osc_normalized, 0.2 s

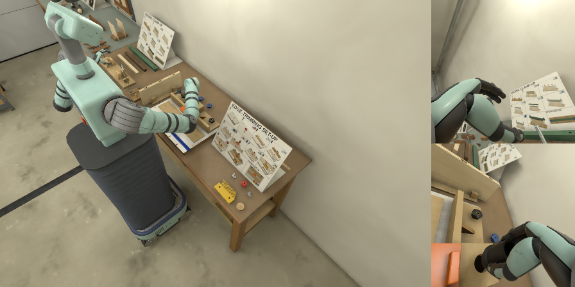R 507 48 154, 0 0 -100, 70 72 0, 29, tips 13 18 104, 18 60 105, 3 60 105. L 253 619 252, 78 14 -61, -46 -54 -71, 60, tips 12 -3 104, 18 -76 105, 4 -76 105. Base. Camera -125 -911 1182, 39 46 -80, 76 -64 0

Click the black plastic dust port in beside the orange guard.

[-0.004, -0.001, 0.000, 0.000, 0.000, 0.000, 0.64, 0.000, 0.000, 0.000, 0.000, 0.000, 0.000, 0.000, 0.000, 0.000, 0.000, 0.000, 0.000, 0.000, 0.000, 0.000, -0.50, 0.000, 0.000, 0.000, 0.000, 0.000, 0.000, 0.000, 0.000, 0.000, 0.000, 0.000, 0.000]
